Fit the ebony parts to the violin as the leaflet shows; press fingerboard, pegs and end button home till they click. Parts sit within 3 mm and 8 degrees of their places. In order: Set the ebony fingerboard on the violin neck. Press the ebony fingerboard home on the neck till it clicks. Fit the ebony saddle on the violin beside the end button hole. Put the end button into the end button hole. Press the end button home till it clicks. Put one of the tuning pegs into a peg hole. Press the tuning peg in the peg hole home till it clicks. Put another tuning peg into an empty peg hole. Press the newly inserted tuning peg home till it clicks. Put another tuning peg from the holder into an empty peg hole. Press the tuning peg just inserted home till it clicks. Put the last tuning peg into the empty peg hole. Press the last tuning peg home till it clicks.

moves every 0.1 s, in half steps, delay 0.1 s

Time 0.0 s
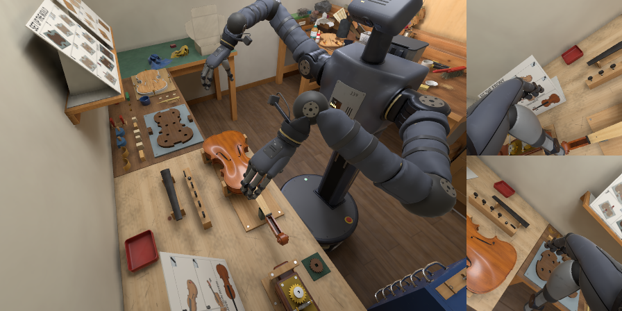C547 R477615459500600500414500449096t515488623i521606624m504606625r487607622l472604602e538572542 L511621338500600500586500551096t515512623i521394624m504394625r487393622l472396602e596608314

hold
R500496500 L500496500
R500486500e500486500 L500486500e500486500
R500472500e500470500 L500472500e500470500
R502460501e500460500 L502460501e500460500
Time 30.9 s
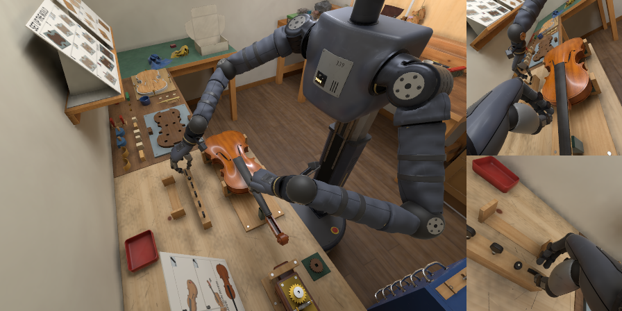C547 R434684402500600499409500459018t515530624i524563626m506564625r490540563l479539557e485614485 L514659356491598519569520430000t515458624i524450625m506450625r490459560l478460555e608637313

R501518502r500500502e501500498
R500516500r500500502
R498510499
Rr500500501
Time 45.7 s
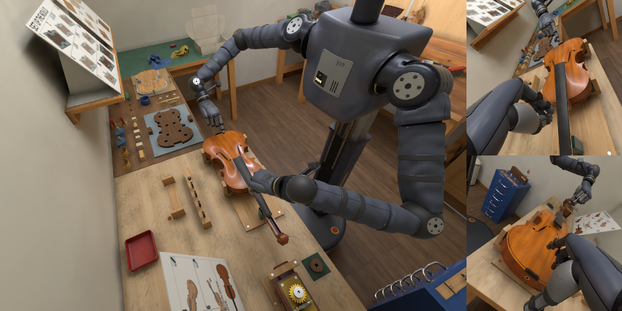C547 R469670454509598482551480417069t515489623i515604624m506543575r490540566l478539559e503599530 L514659356491598519569520430000t515458624i524450625m506450625r490459560l478460555e608637313

R479490458507546498500t500511500i500489500
R473492442507560496500t500510500i500489500
R468498430509564498500t500514500i500488500
R468502424509564498500i500489500e477494479
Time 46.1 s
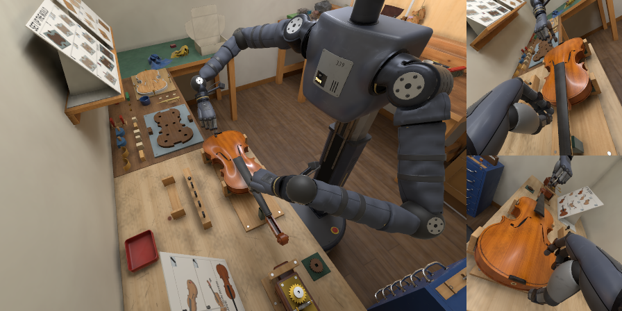C547 R465669446506599485521484404043t515507625i515587626m506544574r490540566l478539559e503599530 L514659356491598519569520430000t515458624i524450625m506450625r490459560l478460555e608637313

R470504425507560498500t500502500i500498500
R472504431506552500500i500499500
R475506434506546500500t500498500i500498500
R474506434505548497500t500505499i500493499m500500498r500500499l501501499e476530453
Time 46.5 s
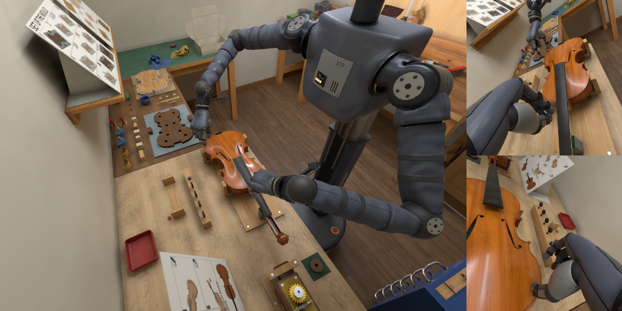C547 R458670430502599489477490403031t515515625i515580626m506544574r490540566l478539559e497599524 L514659356491598519569520430000t515458624i524450625m506450625r490459560l478460555e608637313

R471508427507552498500t500502500i500498500m500500499r500501500l501500500e483560443
R468510424509556498500t500503500i500498500e488576428
R462512418509564498500t499500500m500500501r500500501e485574408
R457516410509568498500t500503500i500497500
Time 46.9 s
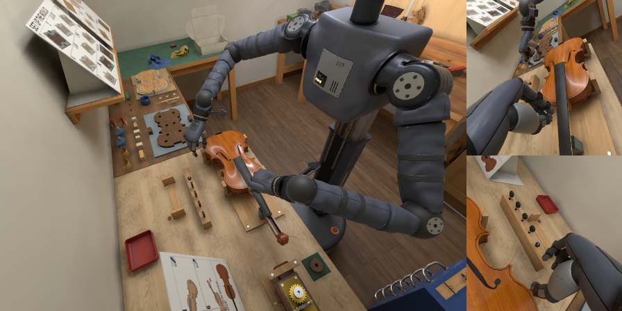C547 R451672415501600494442495418027t515517624i515576625m506544573r490541566l479539559e492610511 L514659356491598519569520430000t515458624i524450625m506450625r490459560l478460555e608637313

R462520416509562498500t500501500i499500500
R466524430506550500500
R474526453506534500500i500501500
R485522475504520499500
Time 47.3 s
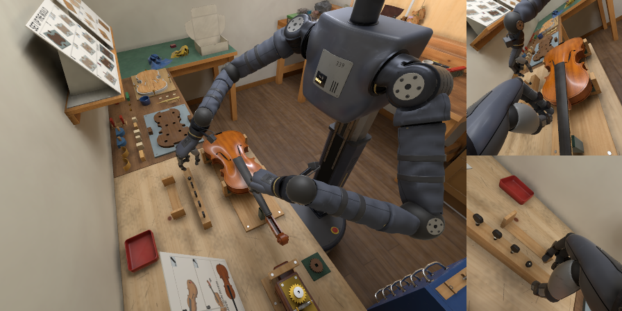C547 R442676397501600498413500451025t515519624i515575625m506544574r490540566l479539560e489621487 L514659356491598519569520430000t515458624i524450625m506450625r490459560l478460555e608637313

R493514490
hold
hold
R499512502500502500500t500502500i500498500
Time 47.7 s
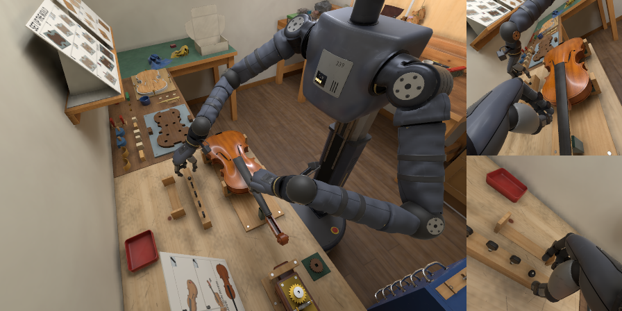C547 R440679393502600500409501459025t515519625i515575625m506544574r490540566l479539560e489623480 L514659356491598519569520430000t515458624i524450625m506450625r490459560l478460555e608637313

R498524501499506502500t500505500i500495500
R500534500499506502500t500505500
R500538500500506500500t500505500i500495500
R500530500t500505500i500495500
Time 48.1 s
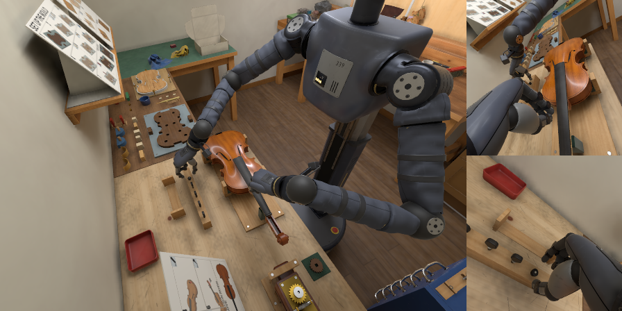C547 R439684394501600500407501462020t515522625i515571625m506544574r490540566l479539560e490625479 L514659356491598519569520430000t515458624i524450625m506450625r490459560l478460555e608637313

R500518500i500495500
R500508500t500505500i500495500
Rt500505500i500495500
R500500500t500505500i500495500
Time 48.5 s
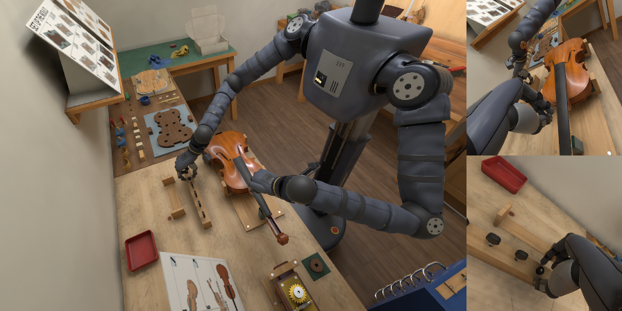C547 R439688393501600500407501464012t515527625i516566626m506544574r490540566l479539560e492627477 L514659356491598519569520430000t515458624i524450625m506450625r490459560l478460555e608637313

Rt499505500i500494500
Rt499505500i500494500
Rt500505500i500499500
Rt501503499i501495499r500500499
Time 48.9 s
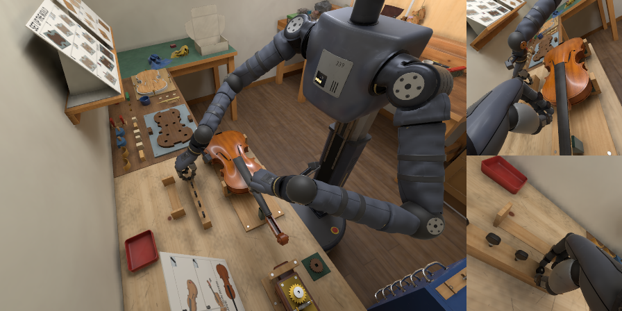C547 R439688393501600500407501464005t515533625i515561626m506544574r490540566l479539560e492627477 L514659356491598519569520430000t515458624i524450625m506450625r490459560l478460555e608637313

Rt501508497i502490496m500500498r500500498l500501498
Rt501509497i502488496m500500497r500500497l500500497
R500496500t501512496i502485495m500500497r500500497
R502490501t501513496m500500497r500500497l501500497
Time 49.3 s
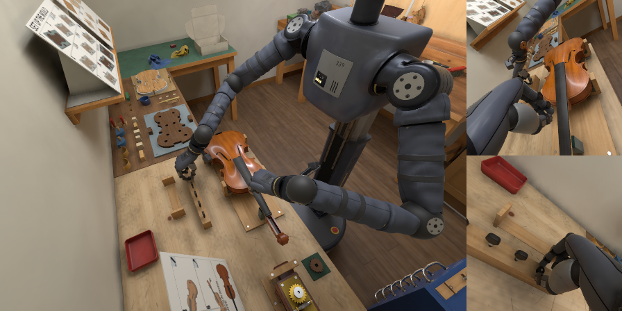C547 R439688393501600500407501464003t515534624i516560626m506544573r490540565l479539558e492627477 L514659356491598519569520430000t515458624i524450625m506450625r490459560l478460555e608637313

R500480500t501514496i502486496m500500497r500500497
R500476500m500500497r500500497l501501498
R500480500m500500497r500500497l500500498
R500486500e494490505
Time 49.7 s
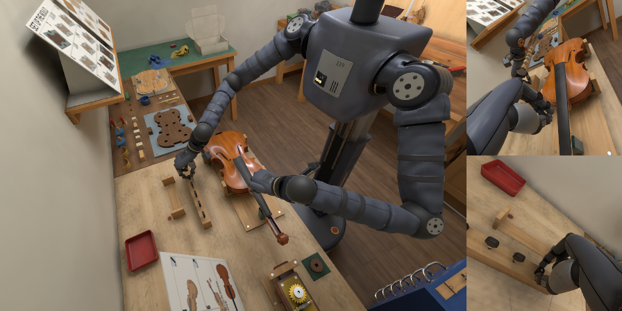C547 R439685393501600500407501464002t515534624i516559626m506544569r490540561l479539555e491626478 L514659356491598519569520430000t515458624i524450625m506450625r490459560l478460555e608637313

R500492500t502514496m500500497r500501497l500500498e495492503
Re498496501
hold
Rm500500497r500501498l500501499
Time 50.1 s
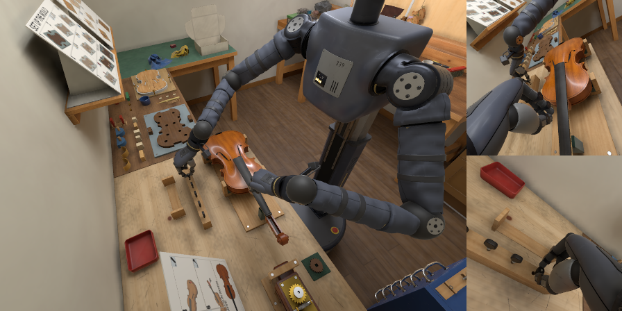C547 R439683394501600500407501464002t514534625i516559626m507544566r490541558l479540552e490624478 L514659356491598519569520430000t515458624i524450625m506450625r490459560l478460555e608637313

R501498502
R499490518498506493500
R497478539494512486500m500501499r499502499l500501499
R494466569489520474500
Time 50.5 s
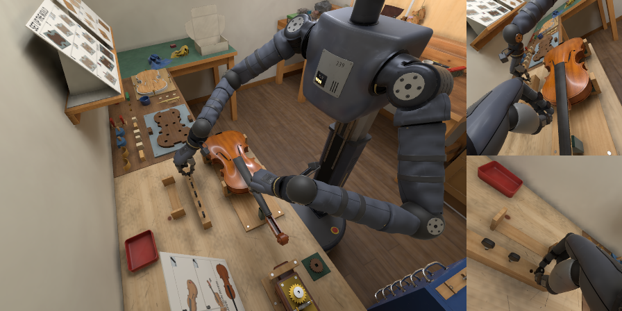C547 R439681396505600498406504467002t514534625i516559626m507544563r490542556l478541552e490624480 L514659356491598519569520430000t515458624i524450625m506450625r490459560l478460555e608637313

R493460594486528463500
R498466612482538453500
R506476623481544444500
R512486629478546439500e523474592
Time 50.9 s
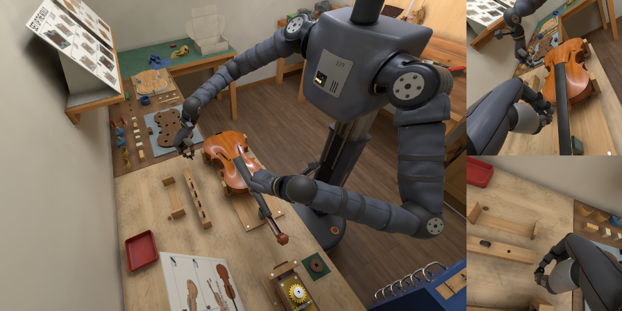C547 R440674417531593482405529488003t514534625i516559626m507545563r490543556l478541551e491620496 L514659356491598519569520430000t515458624i524450625m506450625r490459560l478460555e608637313

R517494628477548437500e530474590
R522502625477550435500
R530510619475552434500
R541522604475552436500
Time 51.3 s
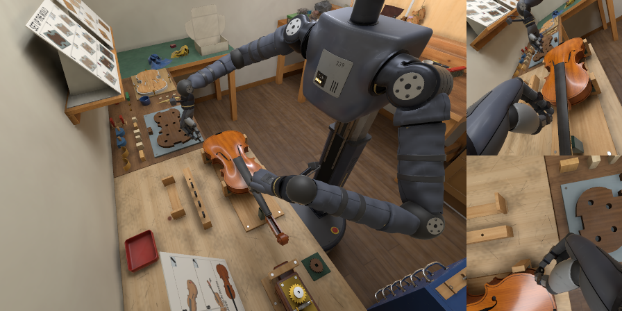C547 R446672443557565449429570510003t515534625i516559626m507545563r490543556l478541551e498615515 L514659356491598519569520430000t515458624i524450625m506450625r490459560l478460555e608637313

R552534586477550437500
R559542569478546439500t503514495
R561546555479542444500
R554542535484534456500
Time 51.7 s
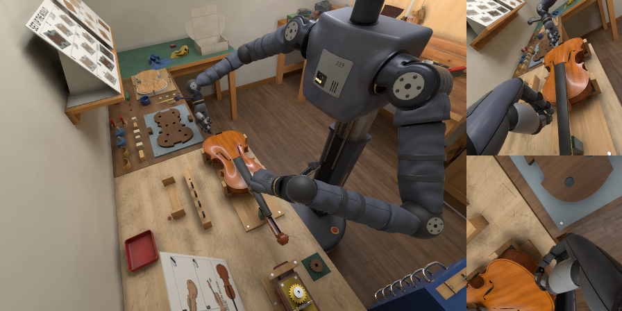C547 R458678460553526419474596513003t515534625i516559626m507545563r490543556l478541551e508615527 L514659356491598519569520430000t515458624i524450625m506450625r490459560l478460555e608637313

R543534517488524469500
R529524502493514481500
R517516492498506491500
hold
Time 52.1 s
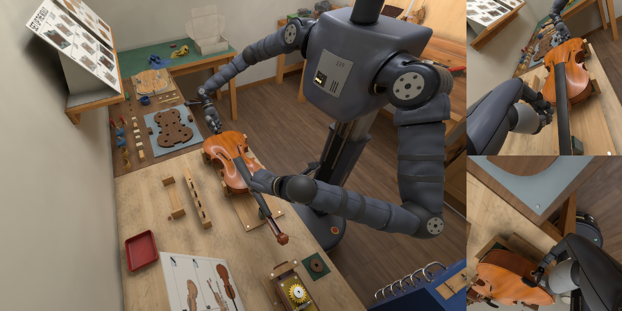C547 R466684463542508410496600508003t515534624i516559626m507545563r490543556l478541551e515618530 L514659356491598519569520430000t515458624i524450625m506450625r490459560l478460555e608637313

R501502498500500500500
R500500500
hold
hold
R501500498
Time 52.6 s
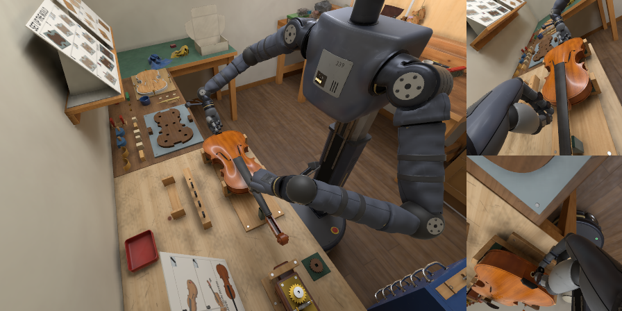C547 R467685462542508409497600508003t515534624i516559626m507545563r490543556l478541551e515619530 L514659356491598519569520430000t515458624i524450625m506450625r490459560l478460555e608637313

R501498496
R504498493502502501500
R504500493
R504500495
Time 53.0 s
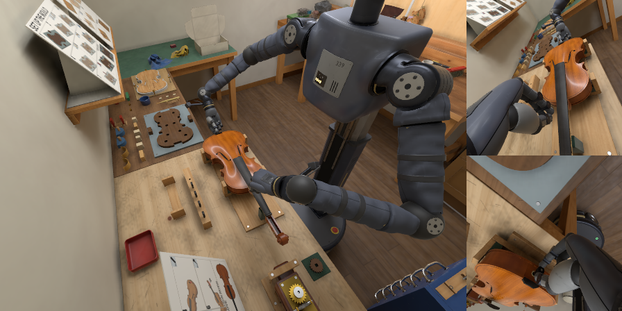C547 R467685461541509409497600508003t515534624i516559626m507545563r490543556l478541551e515618530 L514659356491598519569520430000t515458624i524450625m506450625r490459560l478460555e608637313

R504500495
R501500496
R501500496
hold
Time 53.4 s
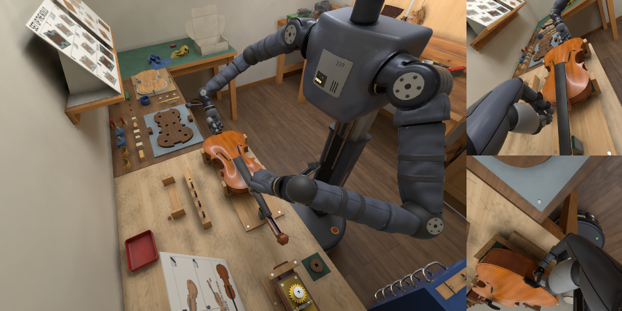C547 R467685460541509409497600509003t515534624i516559626m507545563r490543556l478541551e515618530 L514659356491598519569520430000t515458624i524450625m506450625r490459560l478460555e608637313

hold
hold
Rt503522492i504478491m500500501r500500501l500500501
R502500499t504532485i507468483
R504500495t504534484i507466482
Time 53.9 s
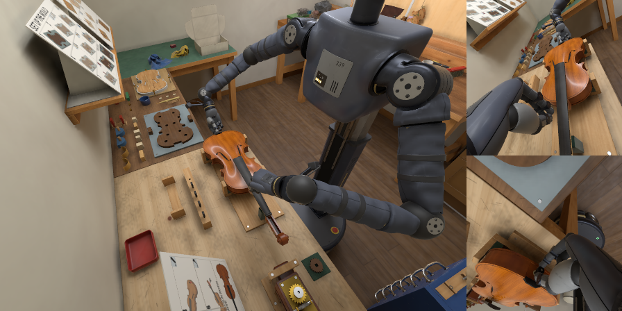C547 R467685460541509409497600509002t516534624i516559626m507545563r490543556l478541551e515619530 L514659356491598519569520430000t515458624i524450625m506450625r490459560l478460555e608637313

R504500493t504535483l501500500
R505500491i507466482m500500499r500500499
R505500491t505534483
R505500491
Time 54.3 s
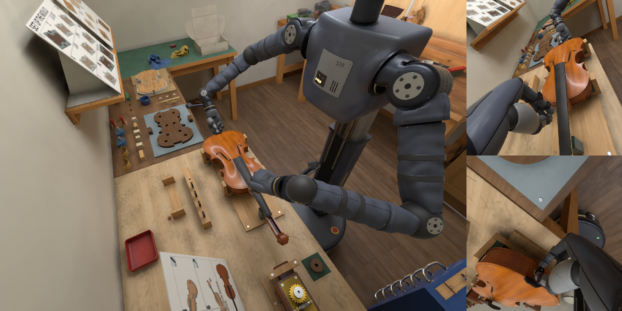C547 R468685459541509409497600509001t515535624i516558626m507545563r490543557l478541552e516619530 L514659356491598519569520430000t515458624i524450625m506450625r490459560l478460555e608637313

hold
R504500495
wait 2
Rt502518494i503481493
R501500496t500499500i500499500
